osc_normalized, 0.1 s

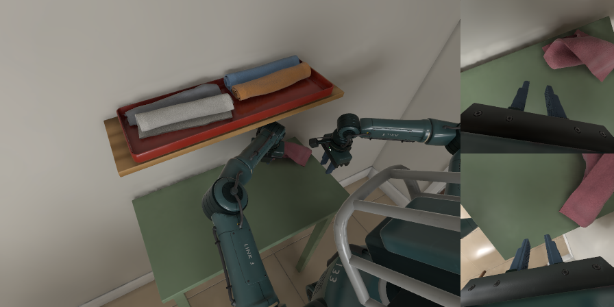R 448 -255 82, 9 0 -100, 98 -20 8, 30. L 581 -67 79, 28 -8 -96, -53 -84 -8, 32. Base. Camera 53 316 836, 60 -29 -75, -44 -90 -1

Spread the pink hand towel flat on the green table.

[0.028, 0.004, -0.009, 0.000, 0.000, 0.000, 0.46, 0.013, -0.003, -0.010, -0.029, 0.010, 0.028, 0.41, 0.000, 0.000, 0.000]
